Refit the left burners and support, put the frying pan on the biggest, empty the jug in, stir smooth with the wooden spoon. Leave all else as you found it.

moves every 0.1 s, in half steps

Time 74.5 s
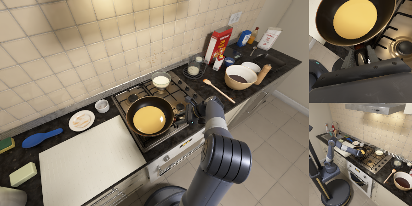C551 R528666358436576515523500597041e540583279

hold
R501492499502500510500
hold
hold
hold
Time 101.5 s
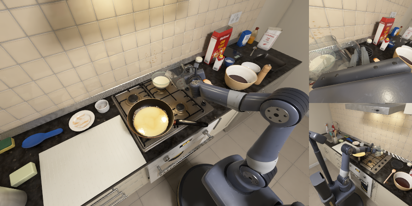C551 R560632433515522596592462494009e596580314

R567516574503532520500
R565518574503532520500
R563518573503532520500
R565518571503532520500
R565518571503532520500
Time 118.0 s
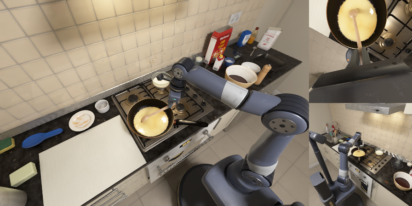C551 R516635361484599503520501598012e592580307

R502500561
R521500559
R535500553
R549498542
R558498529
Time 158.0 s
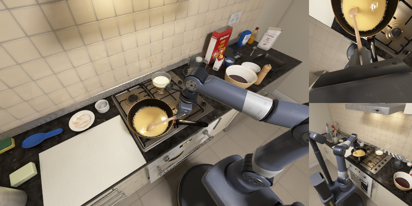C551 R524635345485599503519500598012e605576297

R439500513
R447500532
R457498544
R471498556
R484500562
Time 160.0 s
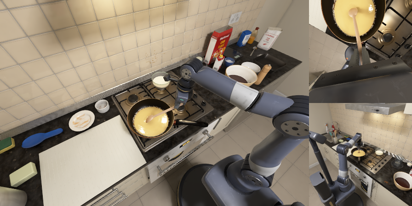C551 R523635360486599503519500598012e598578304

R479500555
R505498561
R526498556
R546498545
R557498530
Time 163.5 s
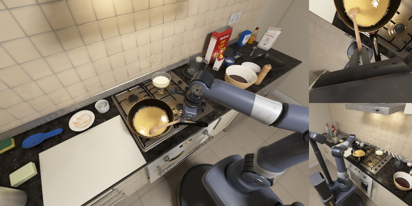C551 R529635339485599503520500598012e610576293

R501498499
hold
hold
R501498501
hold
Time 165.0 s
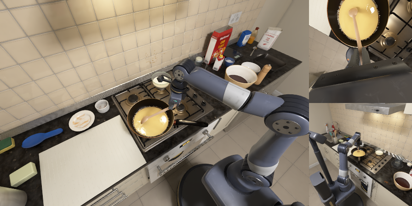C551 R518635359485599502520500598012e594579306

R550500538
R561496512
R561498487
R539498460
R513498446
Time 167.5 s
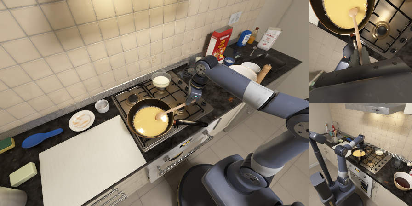C551 R539635362485599503520500598012e605576300

R468500452
R453500471
R449500503
R455498532
R481500551
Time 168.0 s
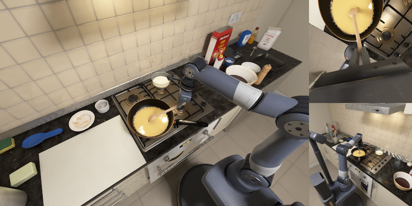C551 R527635362485599503519500598012e600577303

R509500556
R537498548
R554498533
R564498509
R564498489
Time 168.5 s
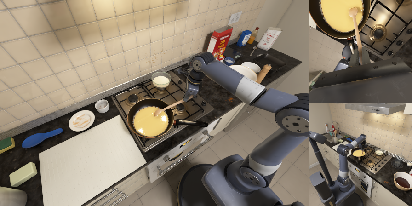C551 R539635370485599503520500598012e602578305

R558498470
R550498457
R536498446
R520498439
R503498436
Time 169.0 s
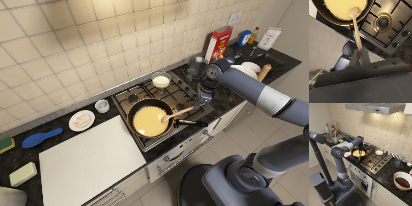C551 R549635357485599503520500598012e612576293

R488498438
R471500444
R458500451
R447500465
R442498482
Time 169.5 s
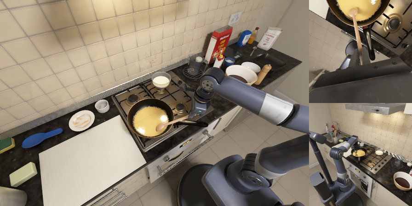C551 R538635344485599503520500598012e614575290

R438500501
R441500518
R451500536
R467500551
R494498558
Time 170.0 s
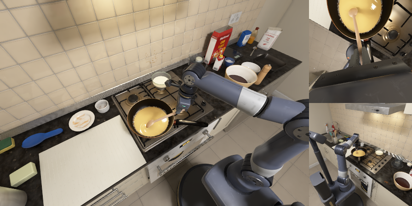C551 R525635352485599502519500598012e602577300

R519498555
R543498533
R557498508
R551498477
R536498454
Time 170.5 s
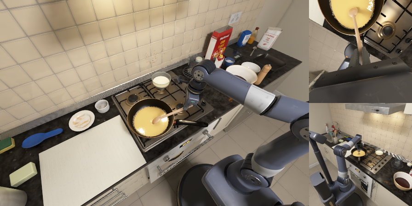C551 R536635355485599503520500598012e606576298

R511498443
R488500441
R465500450
R450498465
R439500482
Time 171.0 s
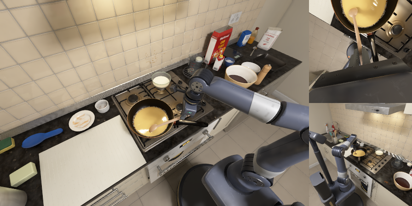C551 R528635342485599503520500598012e609576294

R438500501
R444500515
R456500522
R476500516
R493498507
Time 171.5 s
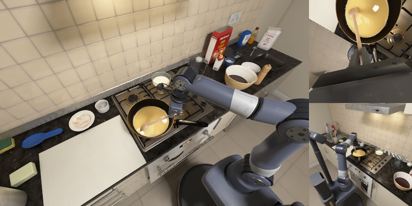C551 R516635345485599503520500598012e598578301

R501498501501500501500
hold
R503498500
R510488504
R516480510
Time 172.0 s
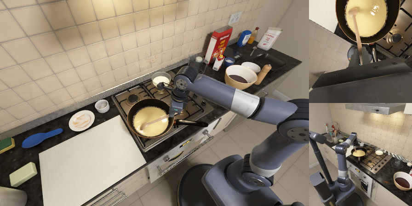C551 R517633346485599503519500598012e598577301

R519476513
R517476514
R519476513
R520474514
R521470515
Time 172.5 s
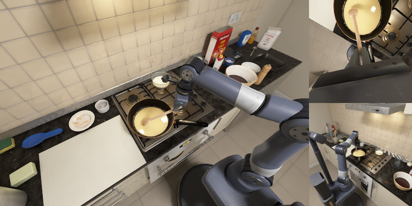C551 R522627350485599503519500598012e600577300

R523466517
R529458522
R534452528
R541454532501502501500
R549464536501504504500
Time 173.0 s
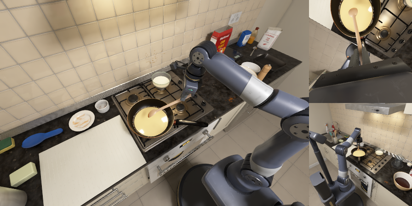C551 R531616357484599504520500598012e602577301

R563492539504508507500
R575522543509514511500
R583540544511516514500
R585546544513518515500
R584548546513518515500
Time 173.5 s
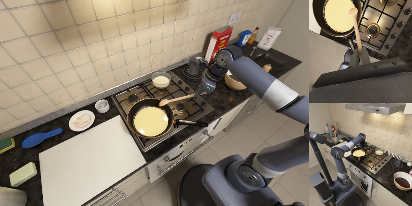C551 R552623369473595515534495594012e613575292

R584548546510518515500
R587548546510518515500
R584546546511518514500
R584548546513518515500
R585548547512518517500
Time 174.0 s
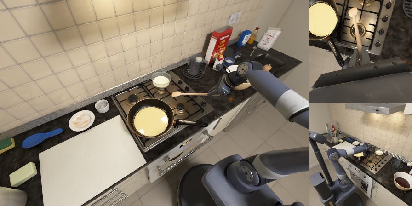C551 R575637382463588530550492586012e616576284

R585546547510518515500
R585548547511518514500
R584548546511518514500
R584546546511518514500
R585546547513518515500
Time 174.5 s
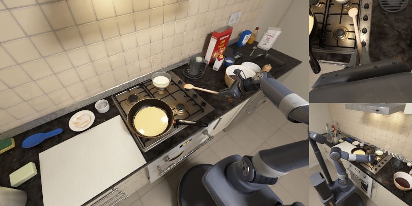C551 R598650395457578545565492575012e614575289

R585548547512518517500
R585548547510518515500
R585546547511518514500
R585546547513518515500
R584546546512518517500
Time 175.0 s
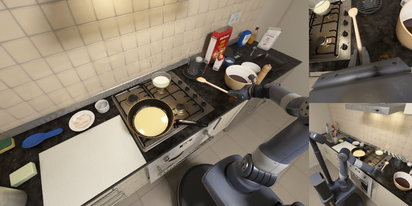C551 R622663408455565561578496563012e621577307

R578552546510518515500
R570556543509516511500
R550554535507512507500
R530548524506508506500
R516544518504504504500
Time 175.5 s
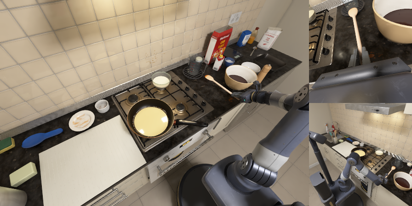C551 R637678418457557570585499553012e633584324

R510542515503502503500
R504542513501502501500
R500544511
R496540510
R496534507
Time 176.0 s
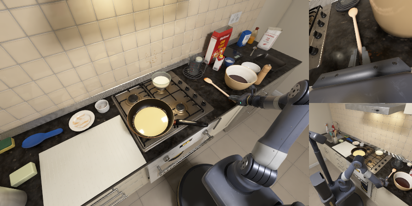C551 R637689422457556570585500553012e638590334

R497520503
R499504501501500501500
hold
hold
hold
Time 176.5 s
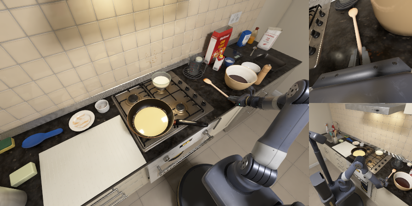C551 R637691422456556571585500552012e639591336

hold
R497500497
hold
hold
R497498500
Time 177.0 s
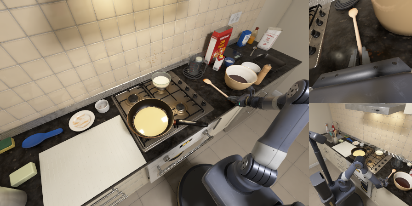C551 R637691422456556571585500553012e639591336

hold
hold
R501500499500500500524
hold
hold
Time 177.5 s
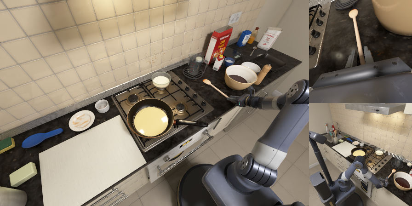C551 R637691422456556571585500553028e639591336

R499498499
hold
hold
R500490497
R503476491
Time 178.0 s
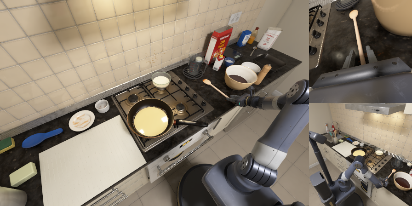C551 R637690421456556571585500552036e638591335

R504460484
R504448482
R503442475
R497436466
R490428459
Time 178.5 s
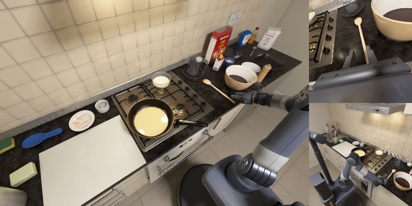C551 R637674414457556571585500552036e633583323

R484422454
R484422451
R485426452
R485442461
R490458473
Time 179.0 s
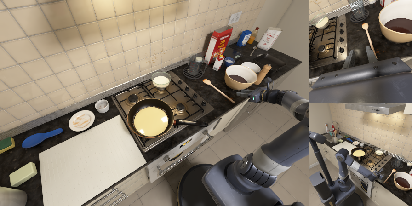C551 R633656402457556571585500552036e622577303

R496476484
R499490493
R499498499
hold
hold
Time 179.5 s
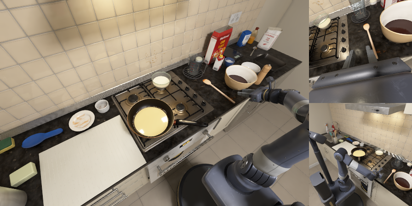C551 R632653401456556571585500552036e620576299

hold
hold
hold
hold
hold
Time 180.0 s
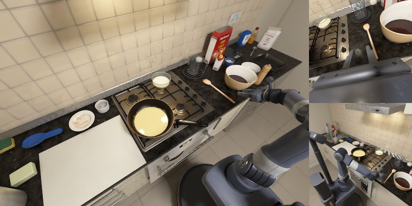C551 R632653401456556571585500553036e620576299

hold
hold
hold
hold
hold
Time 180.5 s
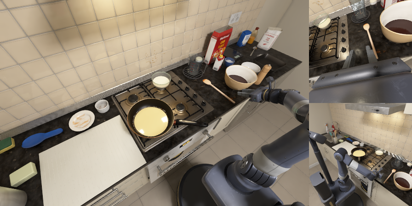C551 R632653401456556571585500553036e620576299

hold
hold
hold
hold
hold
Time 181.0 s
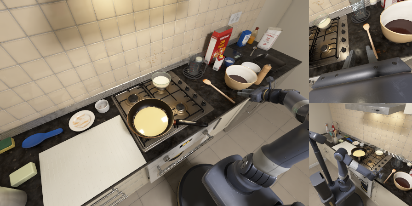C551 R632653401456556571585500553036e620576299

done
